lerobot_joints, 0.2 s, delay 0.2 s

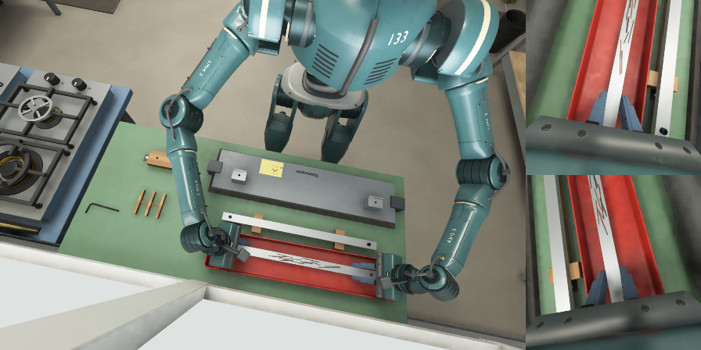R joints 58 34 -65 63 -87 72 -71, 560 -172 24, 0 50 -87, 100 -1 0, 24. L joints 57 32 -62 62 -89 73 -72, 561 167 26, 0 -51 -86, -100 0 0, 24. Torso joints 426. Base. Camera 599 -155 770, -36 -1 -93, -17 98 6
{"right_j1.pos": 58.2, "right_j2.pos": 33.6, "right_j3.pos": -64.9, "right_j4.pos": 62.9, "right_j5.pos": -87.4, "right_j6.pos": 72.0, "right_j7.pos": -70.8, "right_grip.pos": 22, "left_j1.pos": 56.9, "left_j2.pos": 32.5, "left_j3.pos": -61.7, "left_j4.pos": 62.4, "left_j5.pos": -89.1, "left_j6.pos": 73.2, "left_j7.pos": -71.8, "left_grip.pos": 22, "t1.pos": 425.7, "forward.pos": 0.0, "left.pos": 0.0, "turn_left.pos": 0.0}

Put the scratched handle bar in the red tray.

{"right_j1.pos": 58.0, "right_j2.pos": 32.9, "right_j3.pos": -65.2, "right_j4.pos": 61.4, "right_j5.pos": -87.6, "right_j6.pos": 71.8, "right_j7.pos": -71.6, "right_grip.pos": 16, "left_j1.pos": 56.6, "left_j2.pos": 31.9, "left_j3.pos": -61.8, "left_j4.pos": 61.2, "left_j5.pos": -89.3, "left_j6.pos": 72.7, "left_j7.pos": -72.5, "left_grip.pos": 16, "t1.pos": 425.8, "forward.pos": 0.0, "left.pos": 0.1, "turn_left.pos": 0.0}
